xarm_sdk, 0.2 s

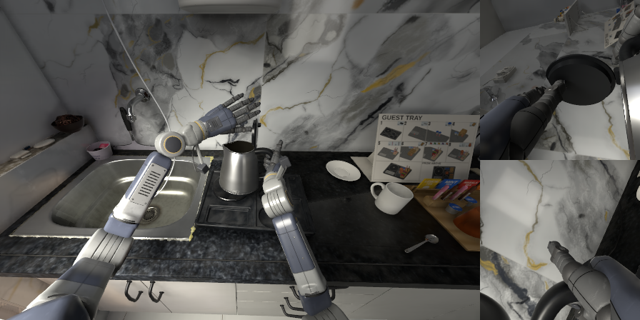R 651 -61 1037, 81 59 3, 58 -80 -15, 0, tips 67 95 79, 22 45 72, 5 42 62, -12 42 59, -29 46 65. L 671 40 1151, 92 -27 -27, 9 85 -51, 30, tips 62 -100 77, 26 -140 101, 4 -149 106, -17 -137 105, -42 -118 90. Base. Camera 122 3 1400, 79 2 -61, 3 -100 0
right.set_servo_cartesian([651.0, -60.7, 1037.0, -79.4, -81.2, -64.5])
right.set_gripper_position(0)
right.move_thumb(66.7, 94.8, 79.4)
right.move_index(22.0, 45.2, 71.8)
right.move_middle(4.9, 42.3, 61.8)
right.move_ring(-12.1, 41.9, 58.9)
right.move_little(-29.0, 46.0, 64.7)
left.set_servo_cartesian([671.5, 40.5, 1151.4, -118.0, 54.4, -129.5])
left.set_gripper_position(265)
left.move_thumb(61.9, -99.7, 76.7)
left.move_index(25.8, -140.2, 101.0)
left.move_middle(4.1, -149.2, 106.5)
left.move_ring(-17.3, -137.0, 105.0)
left.move_little(-41.6, -117.9, 90.1)
base.move(0.0, 0.0, 0.0)

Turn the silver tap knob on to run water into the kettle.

right.set_servo_cartesian([651.1, -58.8, 1037.3, -82.2, -80.9, -61.8])
right.move_thumb(64.0, 95.5, 80.2)
right.move_index(22.3, 46.5, 67.1)
right.move_middle(4.8, 44.8, 58.4)
right.move_ring(-12.2, 43.1, 56.1)
right.move_little(-29.0, 46.0, 64.2)
left.set_servo_cartesian([670.5, 39.0, 1152.0, -117.9, 54.3, -129.4])
left.set_gripper_position(0)
left.move_thumb(51.7, -78.1, 86.4)
left.move_index(16.5, -79.3, 127.4)
left.move_middle(3.7, -77.2, 116.8)
left.move_ring(-14.3, -84.8, 114.7)
left.move_little(-37.5, -88.7, 100.7)
base.move(-0.1, 0.1, 0.0)
